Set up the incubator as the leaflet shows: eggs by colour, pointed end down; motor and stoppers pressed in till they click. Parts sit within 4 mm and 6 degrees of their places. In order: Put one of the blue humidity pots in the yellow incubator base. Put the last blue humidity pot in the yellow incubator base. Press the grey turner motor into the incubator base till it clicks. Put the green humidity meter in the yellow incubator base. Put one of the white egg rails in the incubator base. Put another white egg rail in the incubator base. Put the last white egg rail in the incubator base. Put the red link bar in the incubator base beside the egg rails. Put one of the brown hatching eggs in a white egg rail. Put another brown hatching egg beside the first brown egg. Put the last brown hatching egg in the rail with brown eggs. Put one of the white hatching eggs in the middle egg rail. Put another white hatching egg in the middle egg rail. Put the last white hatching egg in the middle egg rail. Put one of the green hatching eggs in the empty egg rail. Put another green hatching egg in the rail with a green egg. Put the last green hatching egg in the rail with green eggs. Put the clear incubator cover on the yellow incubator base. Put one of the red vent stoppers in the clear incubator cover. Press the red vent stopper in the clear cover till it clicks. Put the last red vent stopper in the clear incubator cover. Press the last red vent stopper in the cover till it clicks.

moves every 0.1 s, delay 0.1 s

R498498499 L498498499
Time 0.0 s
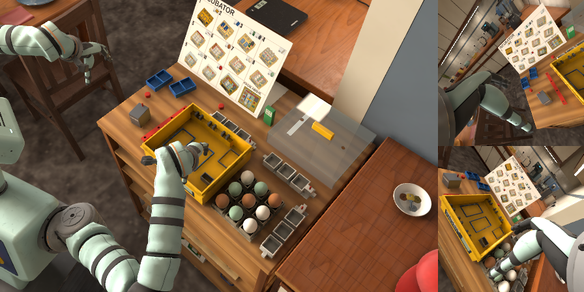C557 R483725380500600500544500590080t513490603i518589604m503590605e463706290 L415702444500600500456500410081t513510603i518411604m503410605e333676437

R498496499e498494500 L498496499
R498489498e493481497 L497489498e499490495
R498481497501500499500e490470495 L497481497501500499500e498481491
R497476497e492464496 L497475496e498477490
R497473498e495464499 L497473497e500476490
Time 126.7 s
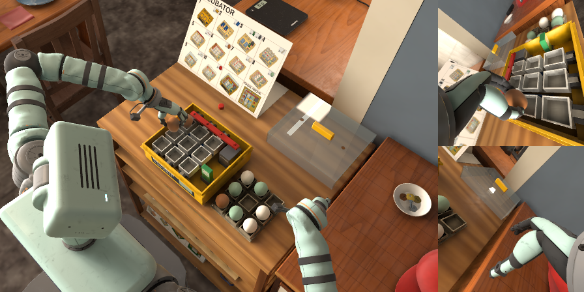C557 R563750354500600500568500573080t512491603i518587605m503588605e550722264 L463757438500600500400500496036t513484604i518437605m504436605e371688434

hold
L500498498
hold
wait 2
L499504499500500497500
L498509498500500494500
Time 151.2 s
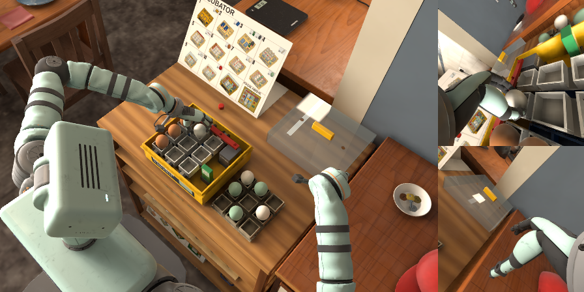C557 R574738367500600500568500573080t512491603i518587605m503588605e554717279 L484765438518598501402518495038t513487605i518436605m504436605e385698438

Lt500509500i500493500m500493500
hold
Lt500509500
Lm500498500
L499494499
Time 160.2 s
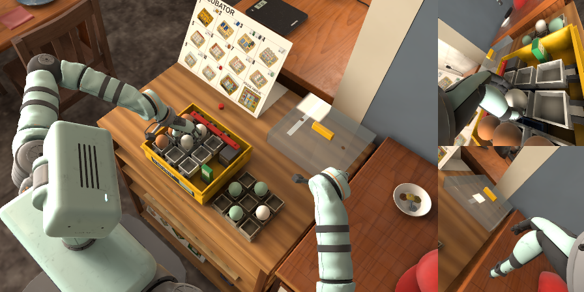C557 R574738367500600500568500573080t512491603i518587605m503588605e554717279 L474765427504600500400504496035t513486604i518438605m503439605e381695437

hold
hold
Lt500494500i500504500m500502500
Lt501500500i500500501m500501500
Lt500501500i500499500m500499500
Lt500501500i500498500m500498500
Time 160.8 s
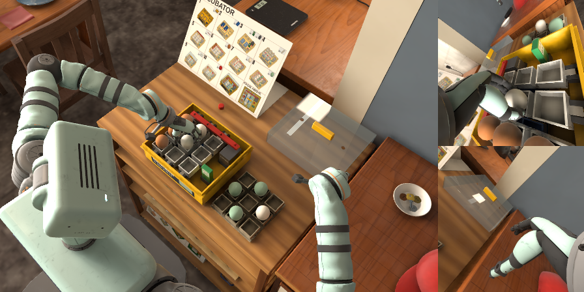C557 R574738367500600500568500573080t512491603i518587605m503588605e554717279 L474765427504600500400504496037t512487604i518437606m503438605e381695437

Lt500502500m500497500
Lt500503500i500497500m500497500
Lt500506500i500493500m500492500
Lt500504500
hold
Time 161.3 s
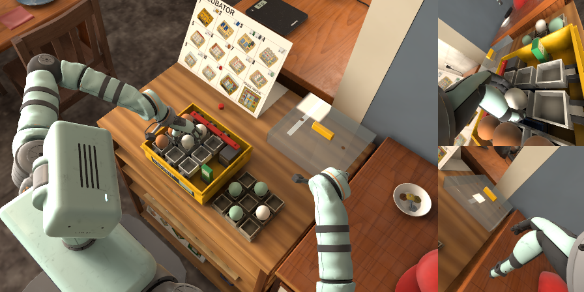C557 R574738367500600500568500573080t512491603i518587605m503588605e554717279 L474766427504600500400504496047t512492604i518432606m503432605e381695437

hold
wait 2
L500494499
L499485499
L504479494
L514476485e514490502
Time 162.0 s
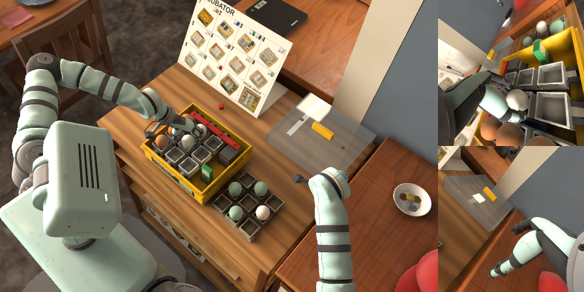C557 R574738367500600500568500573080t512491603i518587605m503588605e554717279 L474763427504600500400504496051t512493604i518429605m503429605e381694437

L525480476i499499500m500499500e529493503
L533488468
L537494464501501501500t501501500i500499500
L538497463
L538497463
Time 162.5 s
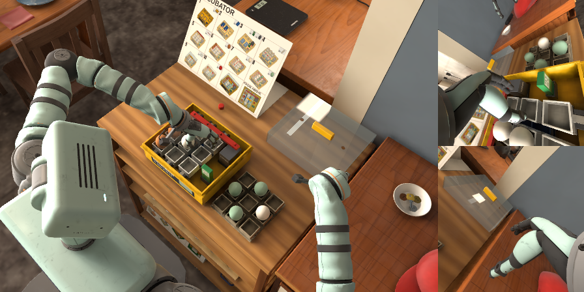C557 R574738367500600500568500573080t512491603i518587605m503588605e554717279 L489755413503600500400503497052t512493604i517428605m503428605e397692438

L536498463500500500500
L536498463500501500500t500501500i500499500m500499500
L537498464500501500500
L537499464
L537500463e546502477
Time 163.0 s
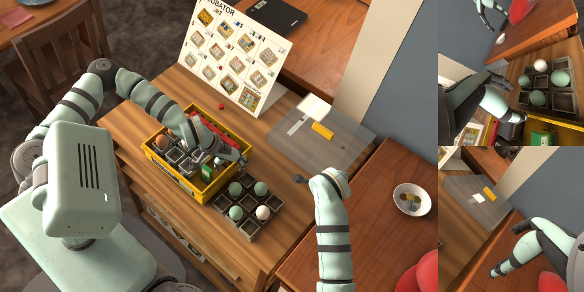C557 R574738367500600500568500573080t512491603i518587605m503588605e554717279 L510755393501600500400501498054t513494604i518427606m503428605e424695432

L537502464500501500500
L536505465
L531510470
L523517477
L514519485t500501500i500499500m500499500
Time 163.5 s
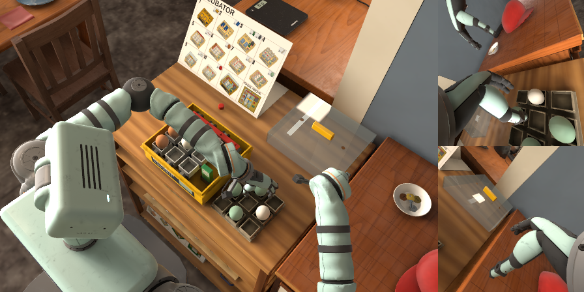C557 R575738367500600500568500573080t512491603i518587605m503588605e554717279 L531759372500600500400500499055t513494604i518427605m503427605e450700414

L506516494500501500500
L501510499
hold
L498500500
hold
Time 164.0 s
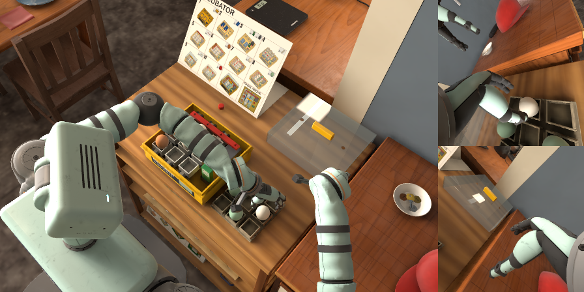C557 R574738367500600500568500573080t512491603i518587605m503588605e554717279 L534766369499600500400499499056t513495604i518426606m503426605e452704411

hold
hold
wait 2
L497498501
hold
hold
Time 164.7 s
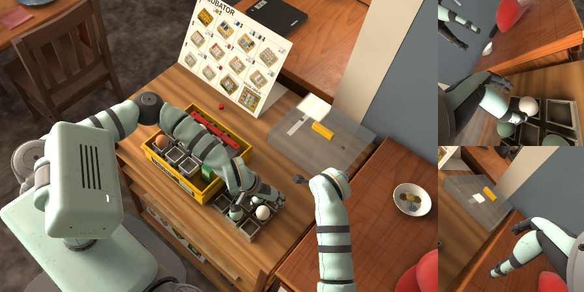C557 R574738367500600500568500573080t512491603i518587605m503588605e554717279 L534766370499600500400499499056t513495604i518426606m503426605e452704412

L499498500
hold
L498500500
L497507500500499499500
L497514500
L497519500499500499500
L497521500
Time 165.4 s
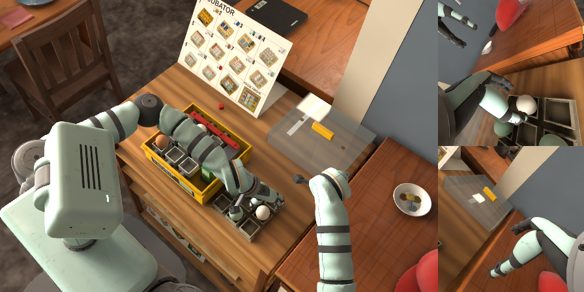C557 R574738367500600500568500573080t512491603i518587605m503588605e554717279 L534770370500600500400500499056t513495604i518426606m503426605e451709411

L498517500
L499511499
L498505499
hold
hold
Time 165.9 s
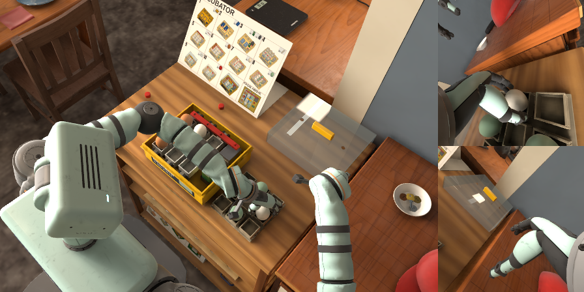C557 R574738367500600500568500573080t512491603i518587605m503588605e554717279 L533778370501600500400501499056t513495604i518426606m503426605e451713410

Lt500497500i500502500m501503500
Lt500491500i500508500m501508500
Lt500488500i500511500m500512500
Lt500489500i500511500m500511500
Lt500497500i500501500m500501500
Lt500494499i500502499m500500499
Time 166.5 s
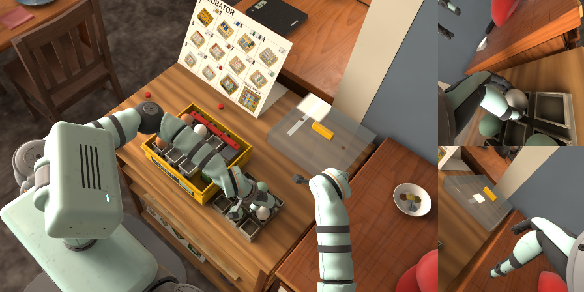C557 R574738367500600500568500573080t512491603i518587605m503588605e554717279 L533778370501600500400501499038t513486605i518436606m503436605e451713411

Lt501489498i499504499m500501499
Lt500490498i499506499
L499497500t500490498i499508499m500505499
L499490500
L498480500i500508499
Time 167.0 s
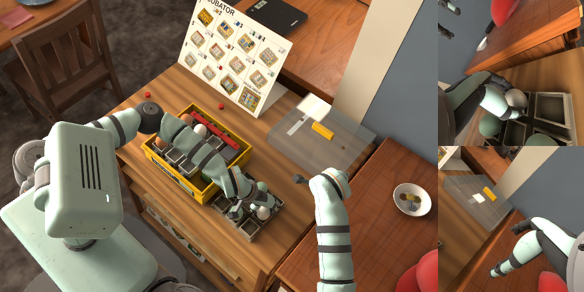C557 R574738367500600500568500573080t512491603i518587605m503588605e554717279 L533777370501600499400501499036t513484604i518435605m503436605e451712411

L496468501
L493458503e497471509
L485456508500499500500e490468515
L476459515e481471521
L467469521e471478526
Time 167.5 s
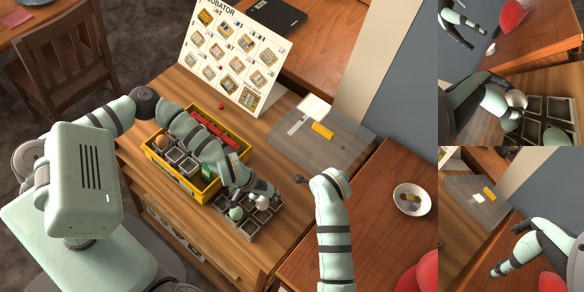C557 R575738367500600500568500573080t512491603i518587605m503588605e554717279 L529758372501600500400501498036t513485604i518436605m503436605e446698419

L460479526e465483527
L457488528500499501500
L456494528
L456497528
L456499528
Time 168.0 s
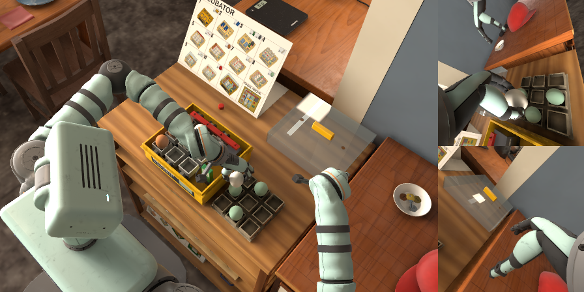C557 R574738367500600500568500573080t512491603i518587605m503588605e554717279 L508750387502600500400502497036t513485604i518436605m503436605e423692433

L455499528
L455499528500499501500
L455500528
L456500528
L457501528
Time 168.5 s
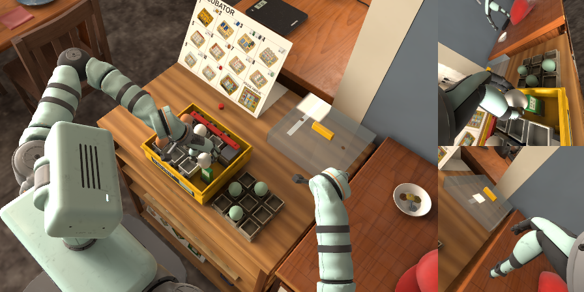C557 R574738367500600500568500573080t512491603i518587605m503588605e554717279 L484750403502600500400502496036t513485604i518436605m503436605e394689438

L458504527500499501500
L463507523
L471509518
L482510511
L491510504
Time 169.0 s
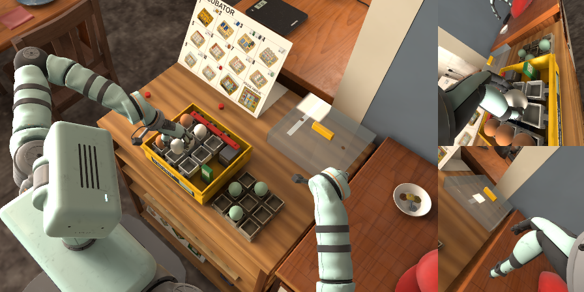C557 R574738367500600500568500573080t512491603i518587605m503588605e554717279 L466753415501600500400501496036t513485604i518436605m503436605e375688435

L497506501
hold
hold
hold
hold
hold
